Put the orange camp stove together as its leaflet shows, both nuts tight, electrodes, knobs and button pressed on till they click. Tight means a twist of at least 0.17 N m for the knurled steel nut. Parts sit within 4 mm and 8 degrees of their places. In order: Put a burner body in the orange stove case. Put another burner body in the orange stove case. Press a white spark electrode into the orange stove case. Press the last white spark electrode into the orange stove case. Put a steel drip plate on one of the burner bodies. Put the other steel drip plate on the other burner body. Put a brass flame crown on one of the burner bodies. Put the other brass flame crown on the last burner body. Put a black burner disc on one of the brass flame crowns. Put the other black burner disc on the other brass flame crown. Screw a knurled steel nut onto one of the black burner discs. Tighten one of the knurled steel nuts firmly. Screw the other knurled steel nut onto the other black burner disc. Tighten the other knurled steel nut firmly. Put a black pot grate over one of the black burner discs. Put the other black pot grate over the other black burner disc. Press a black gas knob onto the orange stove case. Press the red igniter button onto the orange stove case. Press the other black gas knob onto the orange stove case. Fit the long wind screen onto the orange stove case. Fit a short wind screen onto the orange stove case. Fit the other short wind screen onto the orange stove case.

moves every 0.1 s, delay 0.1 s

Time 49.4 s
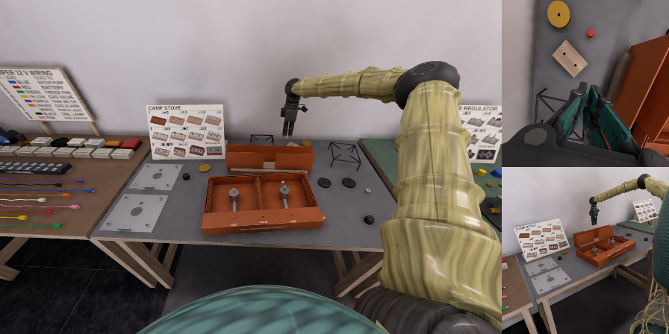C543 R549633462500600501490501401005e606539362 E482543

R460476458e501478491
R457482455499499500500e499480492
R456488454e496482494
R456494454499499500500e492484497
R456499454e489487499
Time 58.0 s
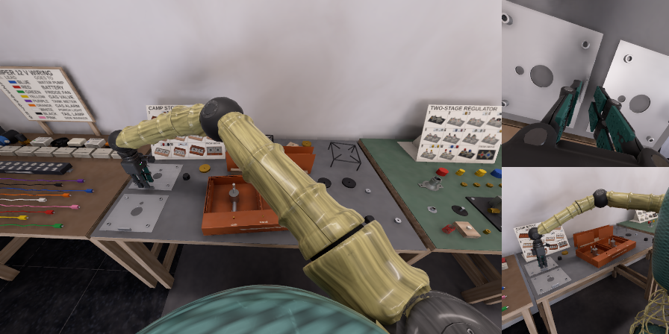C543 R376660397500600500495500400025e482560359 E482543

hold
hold
R500506501
R500513502
R500516502
R500515501
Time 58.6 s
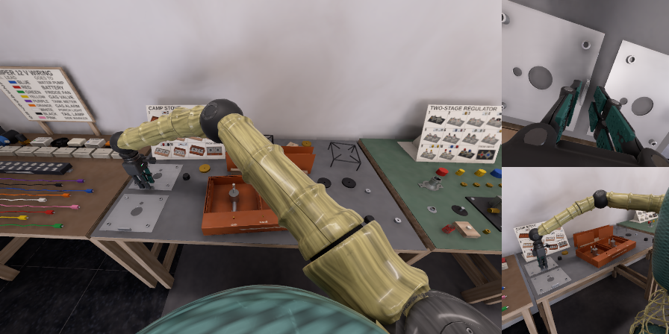C543 R376663398500600500495500400025e482561359 E482543

R501509499
hold
hold
R500500500
R500500500500500500475
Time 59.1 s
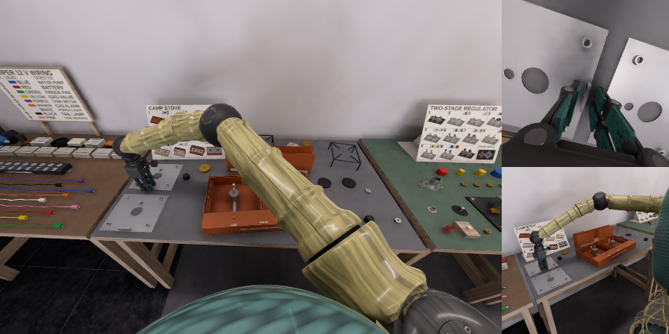C543 R377667398500600500495500400025e481564359 E482543

R500500500
hold
hold
hold
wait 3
R500495500
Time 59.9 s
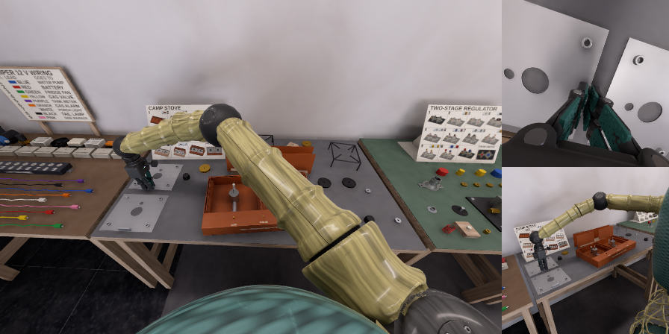C543 R377667398500600500495500400006e481564359 E482543

R500488500
R503477499e508486503
R508468496e514477505
R521463492
R535464487501499500500
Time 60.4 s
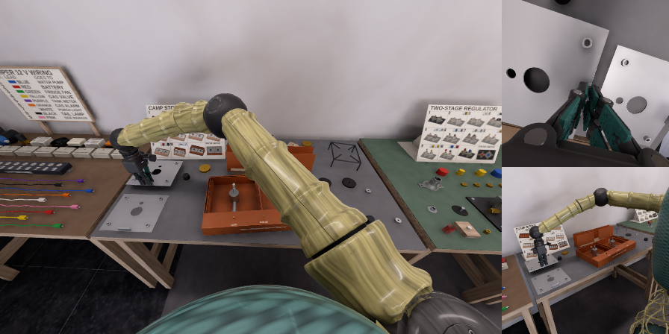C543 R379657397500600499495499400006e485558360 E482543

R545469485
R550474483499499499500e548462511
R552478483499499499500
R553482483500498499500
R555485482e549470503
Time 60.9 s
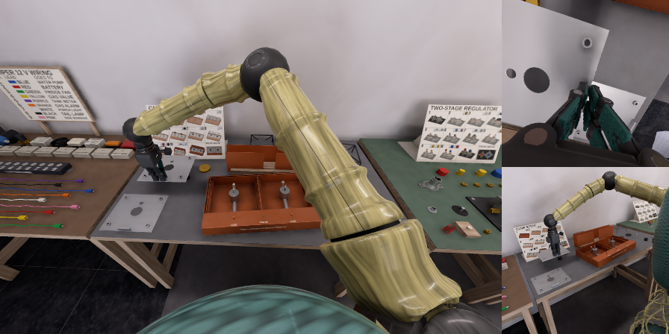C543 R405642388499600500497500400006e509534365 E482543

R555486483
R556489485499499499500
R556491485e550479499
R557492484500499500500e551482498
R558493485e551482495
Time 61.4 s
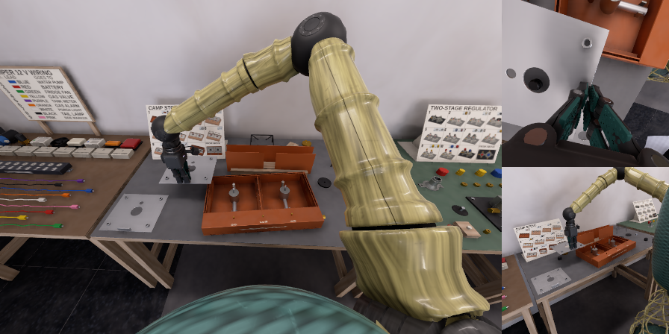C543 R435636379499600500499500400006e536520366 E482543

R558494486500498499500e550485493
R557494487e551487491
R557494488500499499500e552487489
R558494488500499499500e553490488
R558494488500499499500e555493486
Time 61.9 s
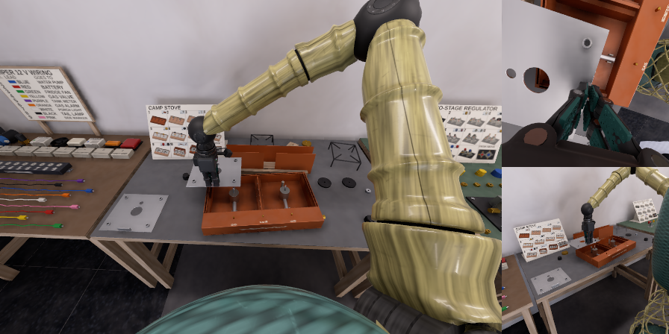C543 R466633371499600500501500400006e565512362 E482543

R558494489500499499500e556495483
R558495490500499499500e557498481
R558496491e558501479
R559498492500499499500e559505476
R559500492500498499500e559509474
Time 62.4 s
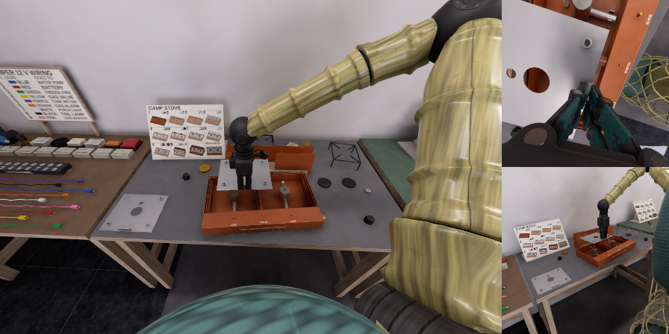C543 R498631366499600499503499400006e597511352 E482543

R558502492e559513472
R558503493501499499500e559517469
R557507494501499499500e557522468
R554511495e554526468
R543516496500499499500e540525476
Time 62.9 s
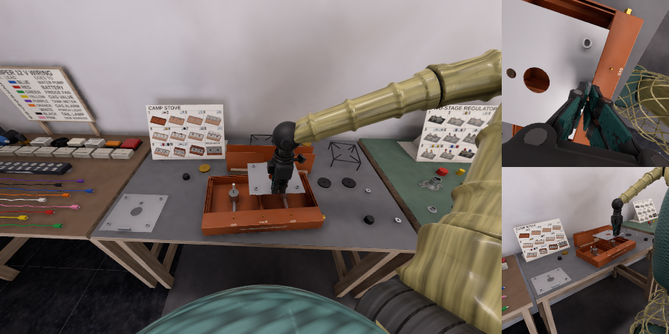C543 R529633362499600499505500400006e630520336 E482543

R530520497e525521486
R515521499e509512497
R504520500e499507505
R500514500
R500508499
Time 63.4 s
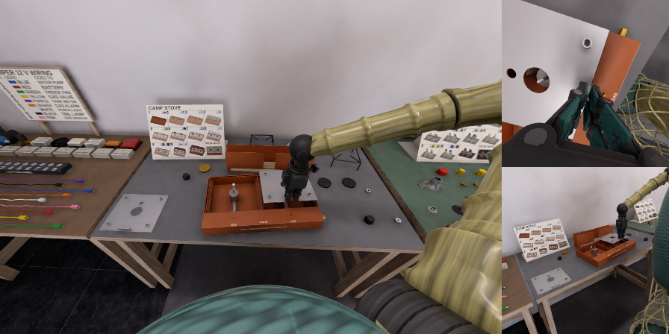C543 R540644361500600499506499400006e642530330 E482543

hold
hold
R499499500
hold
hold
